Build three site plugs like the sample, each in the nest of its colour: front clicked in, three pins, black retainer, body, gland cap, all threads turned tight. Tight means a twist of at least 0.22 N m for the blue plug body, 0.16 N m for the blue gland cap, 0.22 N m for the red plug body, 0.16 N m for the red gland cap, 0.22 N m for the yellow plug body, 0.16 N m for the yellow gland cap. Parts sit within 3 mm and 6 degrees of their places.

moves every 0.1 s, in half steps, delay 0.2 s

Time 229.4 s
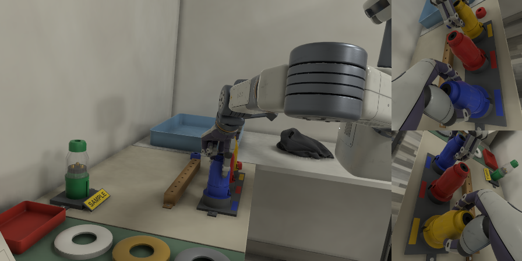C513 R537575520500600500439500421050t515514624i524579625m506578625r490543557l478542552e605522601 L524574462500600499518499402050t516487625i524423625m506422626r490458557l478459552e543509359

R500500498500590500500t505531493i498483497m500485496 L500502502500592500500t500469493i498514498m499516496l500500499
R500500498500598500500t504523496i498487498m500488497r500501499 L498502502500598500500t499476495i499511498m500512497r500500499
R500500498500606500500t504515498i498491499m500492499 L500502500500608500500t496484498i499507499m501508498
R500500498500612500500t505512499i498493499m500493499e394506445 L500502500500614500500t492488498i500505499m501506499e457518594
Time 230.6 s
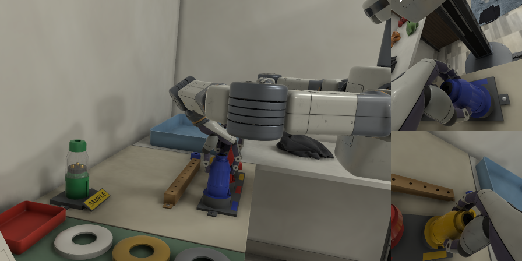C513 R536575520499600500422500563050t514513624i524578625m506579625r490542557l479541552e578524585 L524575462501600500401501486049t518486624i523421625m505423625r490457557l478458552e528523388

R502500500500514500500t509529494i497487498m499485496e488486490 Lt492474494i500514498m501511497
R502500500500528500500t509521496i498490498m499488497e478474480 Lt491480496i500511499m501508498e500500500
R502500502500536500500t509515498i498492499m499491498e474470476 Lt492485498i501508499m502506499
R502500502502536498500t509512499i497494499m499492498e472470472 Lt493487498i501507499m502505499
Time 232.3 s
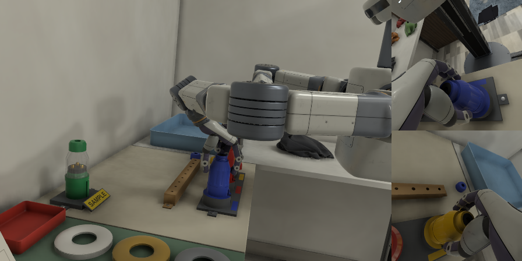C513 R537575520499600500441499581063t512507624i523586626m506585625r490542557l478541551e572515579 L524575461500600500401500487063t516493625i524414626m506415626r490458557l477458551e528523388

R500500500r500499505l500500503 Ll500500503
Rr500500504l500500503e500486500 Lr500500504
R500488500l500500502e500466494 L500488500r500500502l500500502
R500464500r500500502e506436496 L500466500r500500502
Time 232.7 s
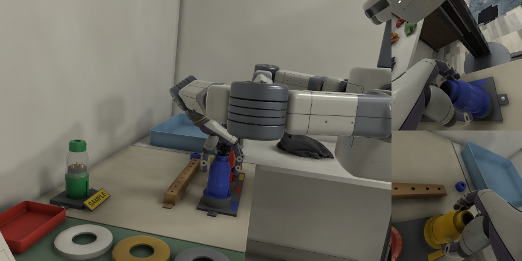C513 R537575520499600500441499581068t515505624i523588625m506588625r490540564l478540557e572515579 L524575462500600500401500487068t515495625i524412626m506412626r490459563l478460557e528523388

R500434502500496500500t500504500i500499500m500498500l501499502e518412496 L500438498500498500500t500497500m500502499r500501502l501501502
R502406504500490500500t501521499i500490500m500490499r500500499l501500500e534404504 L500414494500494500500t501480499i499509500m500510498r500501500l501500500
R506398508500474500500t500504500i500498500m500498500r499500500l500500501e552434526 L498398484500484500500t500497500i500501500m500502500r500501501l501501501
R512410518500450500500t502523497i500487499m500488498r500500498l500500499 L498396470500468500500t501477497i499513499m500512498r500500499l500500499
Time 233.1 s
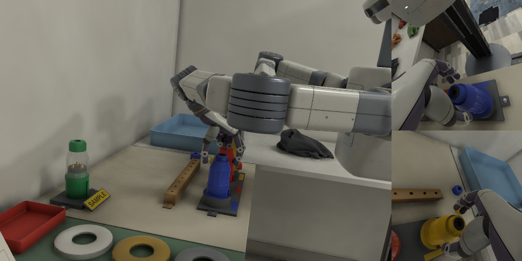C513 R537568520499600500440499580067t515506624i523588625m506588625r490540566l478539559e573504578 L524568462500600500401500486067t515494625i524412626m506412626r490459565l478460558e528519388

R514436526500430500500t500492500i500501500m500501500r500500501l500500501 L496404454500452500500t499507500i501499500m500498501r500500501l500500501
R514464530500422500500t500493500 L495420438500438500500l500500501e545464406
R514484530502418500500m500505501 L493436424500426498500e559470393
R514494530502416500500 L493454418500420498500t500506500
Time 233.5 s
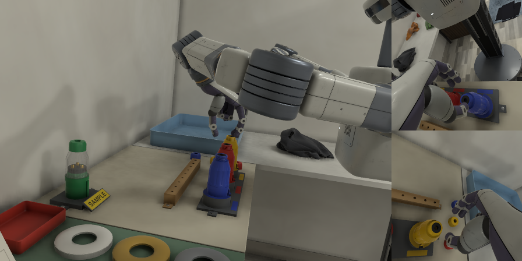C513 R539549524499600500415500552044t516520624i523579625m506579624r490540565l479539559e587496587 L523546454500600500408500461045t515481624i523420626m506420625r490460565l478461559e532511379

R514500530502414500500 L493470418500418500500
R514500532500416500500 L493482420498420500500
R514500532500416500500 L493490420498420500500
R514500532500416502500 L493496418500420500500
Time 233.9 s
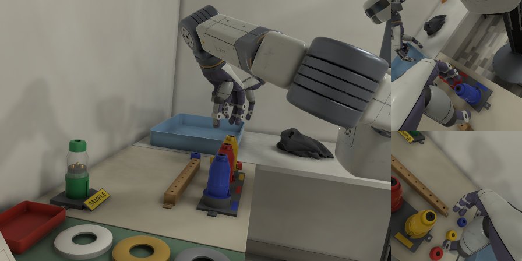C513 R542548530500600500400500496057t515511624i523583626m506583625r490540566l479539560e609505600 L522537438500600500443500418059t515490624i524416626m506416626r490460566l479461560e545507357

R514500532500414502500e554522510 L493500418500420500500e597514425
R514500532502416500500 L493500420500420500500
R514502532502416500500 L493500420500420500500
R514508532502414500500 L493502418500420500500
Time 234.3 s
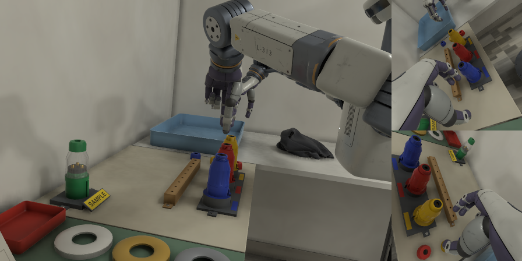C513 R545548537500600500419500441057t515511624i523583626m506583625r490540566l479539560e625512604 L520536421500600500496500400059t515490624i524416626m506416626r490460566l479461560e564510340

R512526530500416500500 L493502418498418500500
R512556526500422500500 L495502420498420500500
R510588522500434500500 L495502422500422500500
R508608518502454500500e480518498 L493504426500426500500
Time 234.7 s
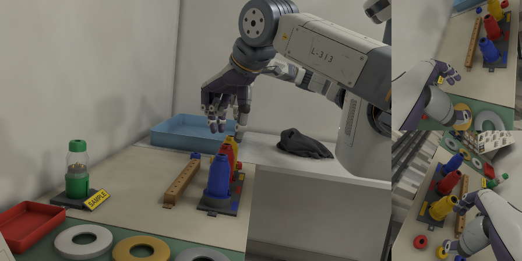C513 R547551543499600500465500406057t515511624i523583626m506583625r490540566l479539560e624515605 L519537405500600500550500414059t515490624i524416626m506416626r490460566l479461560e582516330

R504614512502470500500e482516498 L495506436498436500500
R502612506502482500500 L496506454498452500500
R502598504 L498508472500470500500
R500574502500496500500
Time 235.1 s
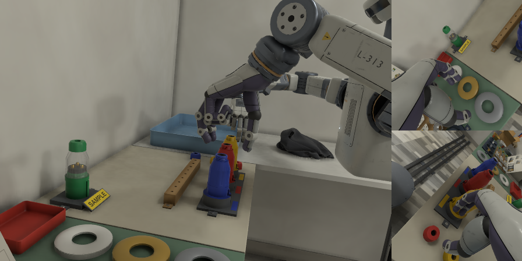C513 R549570546500600500493500400057t515511624i523583626m506583625r490540566l479539560e620518604 L518537392500600500583500444059t515490624i524416626m506416626r490460566l479461560e593521327

R500544500
R500520500500500502500
L500500500
hold
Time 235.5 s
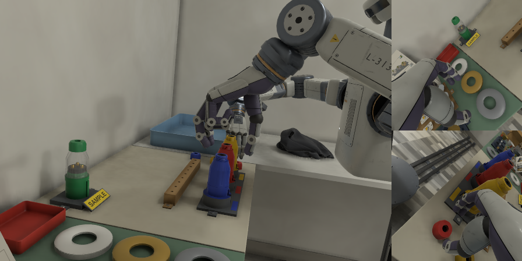C513 R549586546500600500497500400057t515511624i523583626m506583625r490540566l479539560e618523604 L518538388500600500589500455059t515490624i524416626m506416626r490460566l479461560e596522326

hold
R500522500t500503500m500499500
R500542500t500509500i500497500m500496500r500500499l500500499
R502550500t500504500i500499500m500499500r499500500l500499500
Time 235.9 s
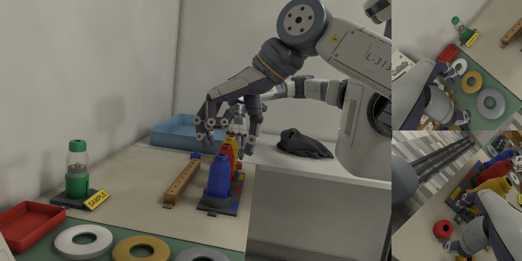C513 R549587547499600500497500400057t515511624i523583626m506583625r490540566l479539560e618523604 L518538388500600500589500455059t515490624i524416626m506416626r490460566l479461560e596522326

R502542500t500508500i500495500m500496500r500500498l500500498
R502526500t500504500i500495500m500495500r500500501l500500501
R500512500
Rt500503500i500495500m500495500r500500501
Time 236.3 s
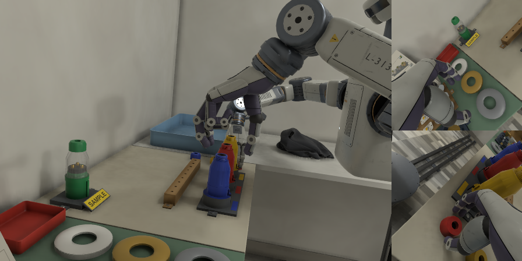C513 R549596547500600500497500400046t515518624i523580626m506580625r490540565l478539559e617525604 L518538388500600500589500455059t515490624i524416626m506416626r490460566l479461560e596522326

Rt500503500i500495500m500495500
Rt500503500i500495500m500495500
Rt500498500i500497500m500501500
Rt500507499i500497499m500498499r500500499l501500499
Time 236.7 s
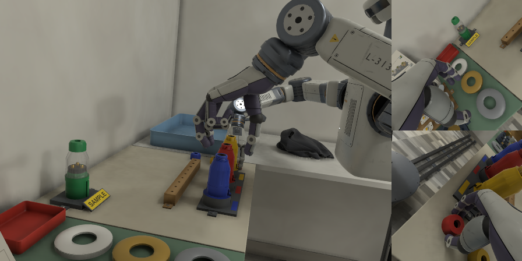C513 R549597547499600500497500400039t515521624i523574626m506575625r490540566l478539560e617526604 L518538388500600500589500455059t515490624i524416626m506416626r490460566l479461560e596522326

R500500500500500498500t501515497i500494499m500495498r500500497l501500497
Rt501521495i499492498m500491497
Rt501518496r500500497
R500488500t501518496i499490498m500490498r500500497l501500497
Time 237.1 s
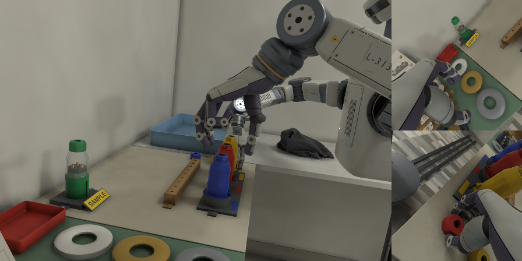C513 R549597547500600500497500400036t515522624i524573625m506574625r490540564l479539558e617526604 L518538388500600500589500455059t515490624i524416626m506416626r490460566l479461560e596522326

R500466500
R500438496500498500500r500500497e506478502
R498414494500496500500r500500497l500500498e504472502
R494398488500492500500e496472498
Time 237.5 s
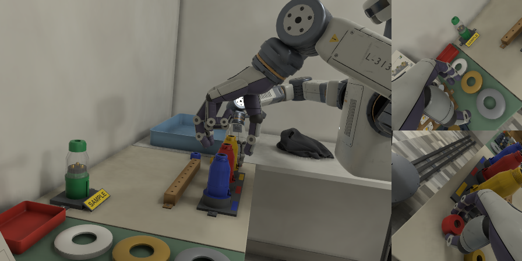C513 R549592547500600500497500400035t515522624i524572625m506573625r490540561l479539555e617525604 L518538388500600500589500455059t515490624i524416626m506416626r490460566l479461560e596522326

R494396480500488500500t502518496r500501497l500500498e486472496
R490400466500480500500
R484404452500472500500
R477418436500464498500m500491497r499501499l500501499
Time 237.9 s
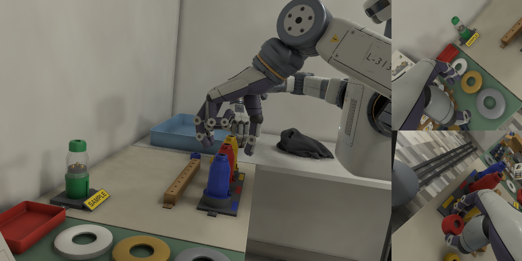C513 R548572543499600500504500400035t515522624i524572625m506573625r491540558l479539553e616519604 L518538388500600500589500455059t515490624i524416626m506416626r490460566l479461560e596522326

R473438422500454498500
R469460410500446500500e386476449
R465478402500440500500r500502499l500501499e381478435
R465492398500440500500e377486419
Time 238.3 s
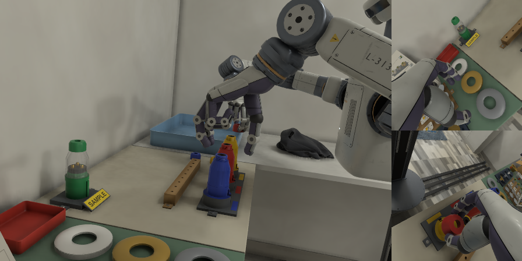C513 R543557530500600500531500405035t516522624i524572625m506573625r490541557l479540552e601514599 L518538388500600500589500455059t515490624i524416626m506416626r490460566l479461560e595522326

R465498396500438500500e381494407
R467502398500440500500e393494399
R467504400500442500500e403496391
R471506412500448502500e421500397
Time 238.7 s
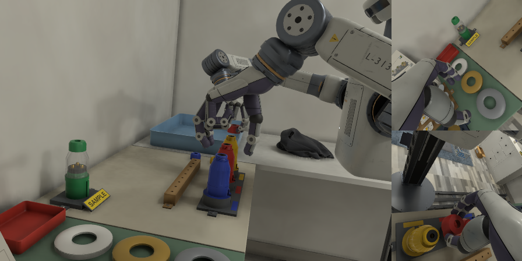C513 R537555512500600500564500423035t516522624i524572625m506573625r490543556l478541551e577511583 L518538388500600500589500455059t515490624i524416626m506416626r490460566l479461560e596522326

R477508432500460502500e443504415
R486512456500474500500e466508446
R494516478500486500500e482508470
R498514494
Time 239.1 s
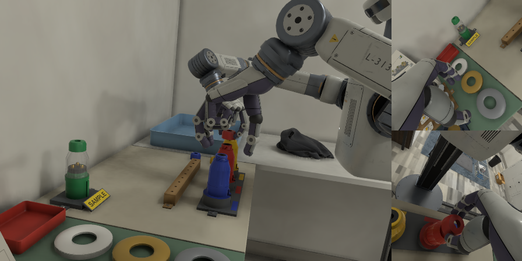C513 R531556492500600500589500453035t516522624i524572625m506573625r490543556l478541551e560511563 L518538388500600500589500455059t515490624i524416626m506416626r490460566l479461560e596522326

R498508500
hold
R500500500
hold
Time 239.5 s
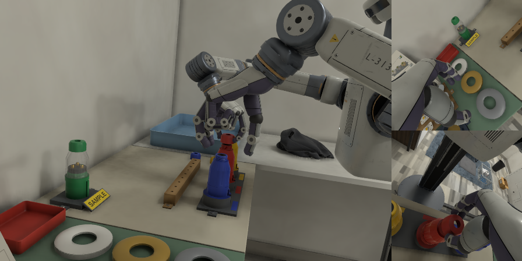C513 R530558491500600500590500457035t516522624i524572625m506573625r490543556l478541551e558512559 L518538388500600500589500455059t515490624i524416626m506416626r490460566l479461560e596522326

hold
R500504502498500500500
R500506502
R500510500
R500514500
R500516500
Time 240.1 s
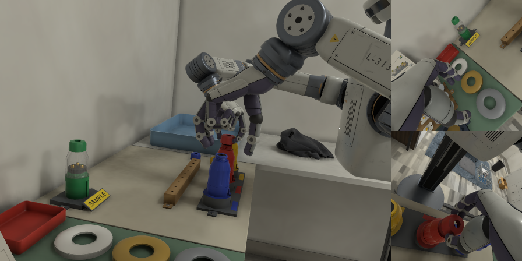C513 R530559491500600499590500457035t516522624i524572625m506573625r490543556l478541551e558512559 L518538388500600500589500455059t515490624i524416626m506416626r490460566l479461560e596522326

R500516500
R502512500
hold
hold
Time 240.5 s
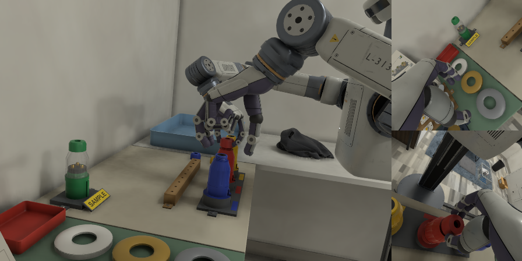C513 R530562491500600499590500457035t516522624i524572625m506573625r490543556l478541551e558514559 L518538388500600500589500455059t515490624i524416626m506416626r490460566l479461560e596522326

hold
R500502500500524500500
R500502500500552500500e524494540
R500502500498584500500
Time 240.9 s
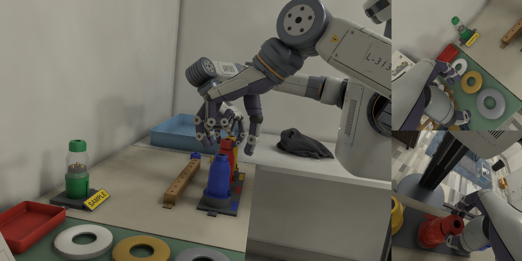C513 R530562491499600499590500456035t516522624i524572625m506572625r490543556l478541551e558514560 L518538388500600500589500455059t515490624i524416626m506416626r490460566l479461560e596522326

R500502500498604500500e555488578
R500502500498616500500
R500502500498618500500e567470573
R500502500498610500500e562456555
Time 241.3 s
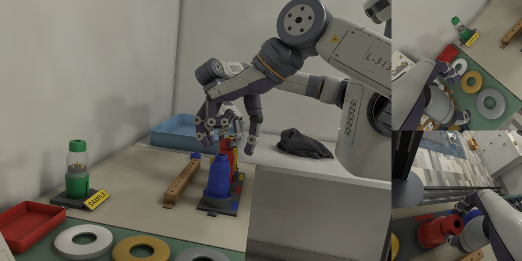C513 R530562491499600500549501413035t516522624i524572625m506572625r490543556l478541551e565513571 L518538388500600500589500455059t515490624i524416626m506416626r490460566l479461560e596522326

R500502498498598500500e552432532
R500502498498586500500
R500500498498578500500e530420498
R500500500498572500500
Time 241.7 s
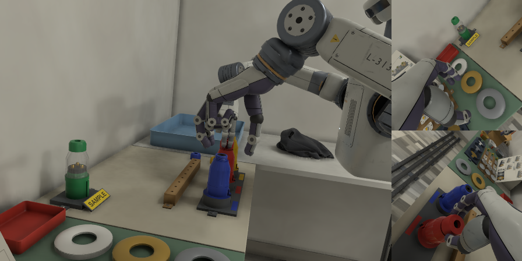C513 R530563491499600501478500402035t516522624i524572625m506572625r490543556l478541551e577504582 L518538388500600500589500455059t515490624i524416626m506416626r490460566l479461560e596522326

R502502498498568500500
R502502498500568498500e500466484
R502502498500570498500e484508490
R500502498500576500500e470540496
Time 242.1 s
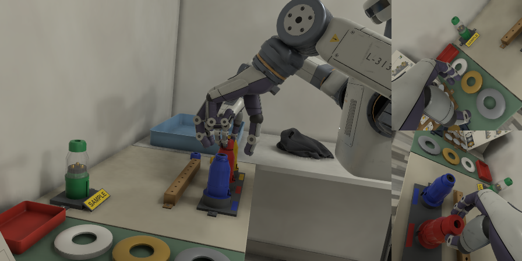C513 R531563491499600500434500425035t515522624i524572625m506573625r490543556l478541551e582489580 L518538388500600500589500455059t515490624i524416626m506416626r490460566l479461560e596522326

R500502500500588500500e454540476
R500502498500604500500
R498502498500616500500
R498502498500616500500e435480399
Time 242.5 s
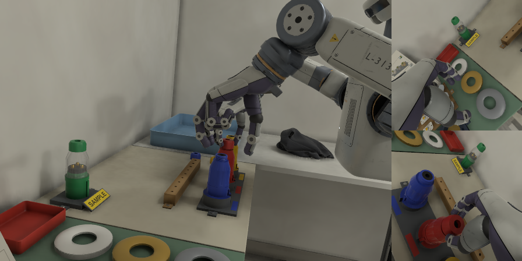C513 R530563491500600500404500473035t515522624i524572625m506573625r490543556l478541551e577493577 L518538388500600500589500455059t515490624i524416626m506416626r490460566l479461560e596522326

R500502500502604498500t504519495l500501500e449472404
R500502500502584498500t504517496i499492498m500492498e463476414
R500502500502554498500t501508498i499496499m500496499
R500500500502526498500t499499500i500501500m500501500l500499500
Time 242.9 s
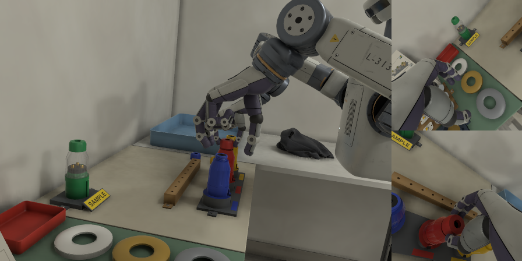C513 R530563491500600500411500545035t515522624i524572625m506573625r490543556l478542551e565489560 L518538388500600500589500455059t515490624i524416626m506416626r490460566l479461560e596522326

R500500500500492498500t499497500i500502500m500503500
R500500500500460500500t500497500i500504500m500504500
R502500500500426500500e533506566
R502500502500402500500i500502500m499500500
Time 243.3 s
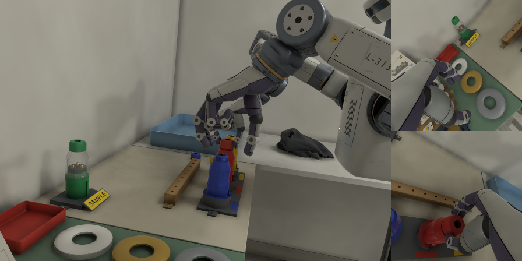C513 R530563491500600501416500554040t514520624i524574625m506575625r490543556l478541551e562488554 L518538388500600500589500455059t515490624i524416626m506416626r490460566l479461560e596522326

R502500502500388500500t500499500m500499500r500499502l501500501e561522601
R500500502500384500500r500500504l501498503
R500498502498394502500r500499504l501498505e557516569
R500498502498408500500r500498506l500499503
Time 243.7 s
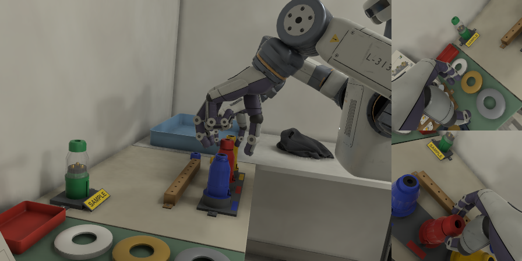C513 R530563491500600501401500488043t514518624i524576625m506576625r490542557l478541551e571491569 L518538388500600500589500455059t515490624i524416626m506416626r490460566l479461560e596522326

R500498500498418500500r500498505l500500502
R498498500498424500500r500499504l501500502
R496498500498426502500l501500502
R496498500498428502500r500500502e490574516
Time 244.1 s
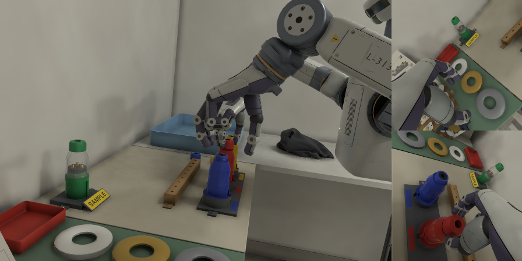C513 R531563491500600501428501431043t514518624i524576625m506576625r490540564l478539555e580494581 L518538388500600500589500455059t515490624i524416626m506416626r490460566l479461560e596522326

R498500500500422500500l500500502e476610510
R500502502500410500500e466614494
R500502502500398500500l500500502
R500502500500390500500
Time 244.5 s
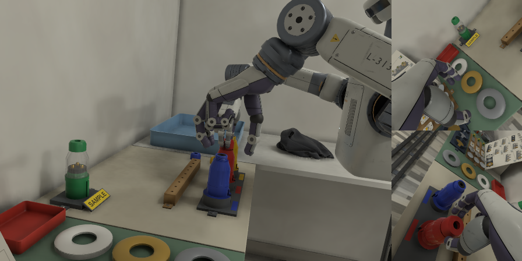C513 R530562491500600500473500404044t515517624i524576625m506576625r490540566l479539558e578507584 L518538388500600500589500455059t515490624i524416626m506416626r490460566l479461560e596522326

R500500498502384500500
R500500498502382502500e433516419
R498500498500386502500t500505500i500495500m500496500
R498500500502406500500e451496426
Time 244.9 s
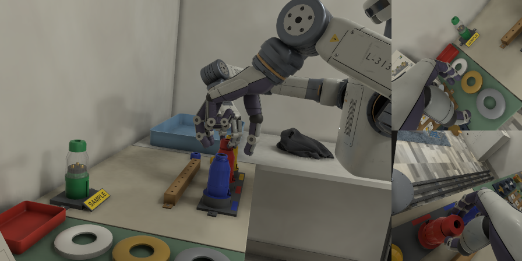C513 R530562491500600500538500408044t515517624i524576625m506576625r490540566l479539559e568521575 L518538388500600500589500455059t515490624i524416626m506416626r490460566l479461560e596522326

R500500500502430500500i500495500m500496500
R500500500502460500500t500501500i499500500m499500500
Rt500508498i499497499m500497499r500500499l500500499
R500500500502498502500t500515497i499494499m500494498r500500497l500500497
